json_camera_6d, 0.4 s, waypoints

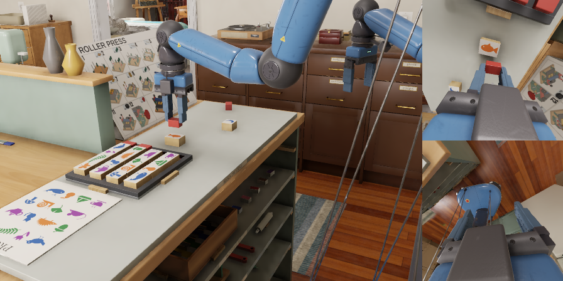R 464 -175 1348, 3 93 37, 81 -24 54, 94. L -98 -66 1188, 3 92 38, -91 -14 40, 33. Base. Camera 456, -3 -93 -37
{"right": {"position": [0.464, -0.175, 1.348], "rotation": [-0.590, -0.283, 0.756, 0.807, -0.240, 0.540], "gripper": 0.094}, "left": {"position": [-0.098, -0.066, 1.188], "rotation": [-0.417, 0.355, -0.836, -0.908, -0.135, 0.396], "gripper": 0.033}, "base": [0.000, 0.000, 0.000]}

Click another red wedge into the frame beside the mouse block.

{"right": {"position": [0.464, -0.175, 1.348], "rotation": [-0.590, -0.283, 0.756, 0.807, -0.241, 0.540], "gripper": 0.094}, "left": {"position": [-0.121, -0.020, 1.089], "rotation": [-0.472, 0.339, -0.814, -0.881, -0.148, 0.449], "gripper": 0.024}, "base": [0.000, 0.000, 0.000]}
